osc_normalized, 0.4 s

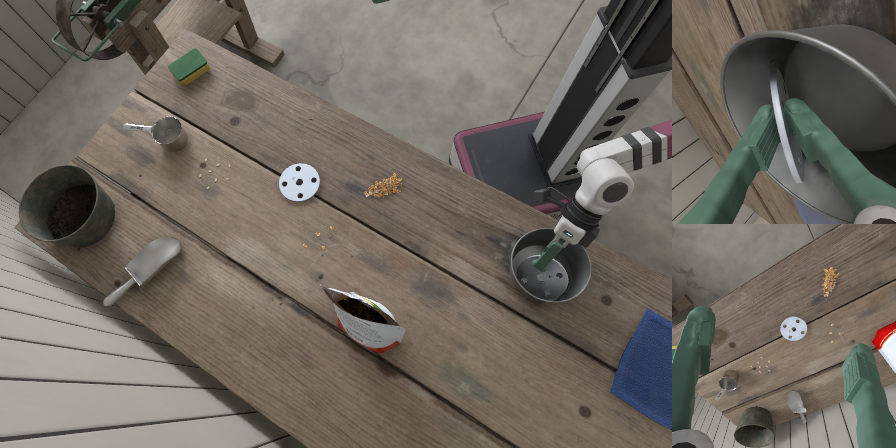R 526 41 1297, 0 0 -100, 0 100 0, 100. L 284 477 873, 49 40 -77, -60 -49 -64, 4. Camera 649 674 1907, 3 -34 -94, -97 20 -11

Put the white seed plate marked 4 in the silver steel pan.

[0.000, 0.000, 0.000, 0.000, 0.000, 0.000, -1.00, -0.001, -0.001, -0.010, 0.000, 0.000, 0.000, 0.40]
